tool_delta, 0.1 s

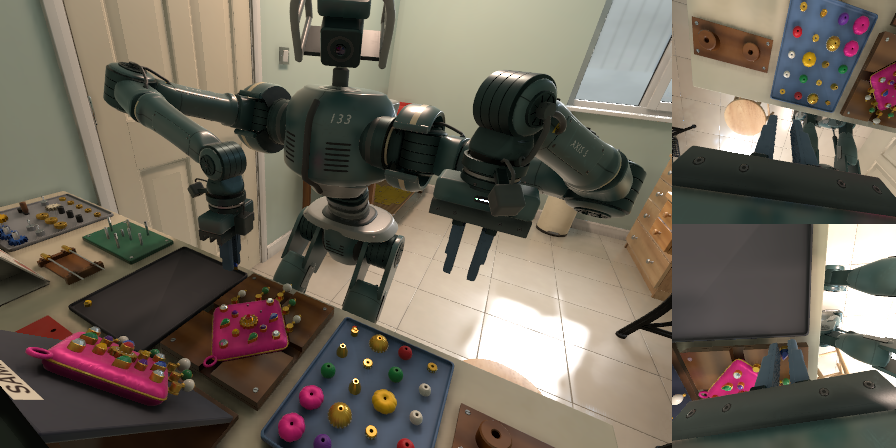R -184 385 548, -1 100 0, 31 0 95, 13. L 187 241 363, -1 100 1, -89 -1 46, 20. Base. Camera 451, 3 46 89, 100 -7 0

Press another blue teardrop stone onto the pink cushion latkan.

R475479496501500550487 L500500500 B500500500
